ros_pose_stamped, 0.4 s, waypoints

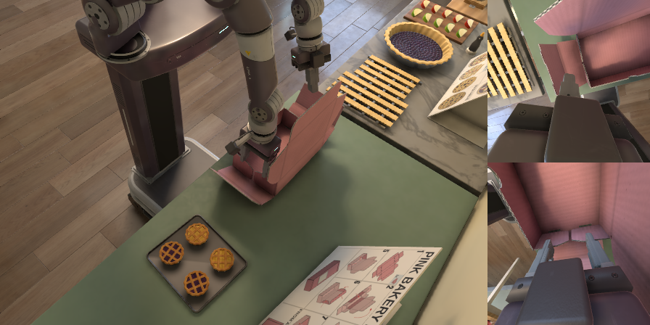R 429 -105 79, -1 0 -100, 100 0 -1, 64. L 410 166 160, 34 -3 -94, -46 -88 -14, 0. Base. Camera 734 -599 876, -34 48 -81, 76 64 7
right_pose: {position: {x: 0.4289, y: -0.1051, z: 0.0786}, orientation: {x: -0.708, y: -0.706, z: 0.004, w: 0.001}}
right_gripper: {position: 0.0642}
left_pose: {position: {x: 0.4096, y: 0.1657, z: 0.1600}, orientation: {x: -0.953, y: 0.248, z: -0.172, w: 0.030}}
left_gripper: {position: 0.0000}
base: {forward: 0.0000, left: 0.0000, turn_left: 0.000}

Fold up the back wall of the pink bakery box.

right_pose: {position: {x: 0.4306, y: -0.1053, z: 0.0689}, orientation: {x: -0.707, y: -0.707, z: 0.003, w: 0.001}}
right_gripper: {position: 0.0647}
left_pose: {position: {x: 0.4291, y: 0.2248, z: 0.1473}, orientation: {x: -0.947, y: 0.015, z: -0.321, w: -0.008}}
base: {forward: -0.0001, left: -0.0001, turn_left: 0.000}
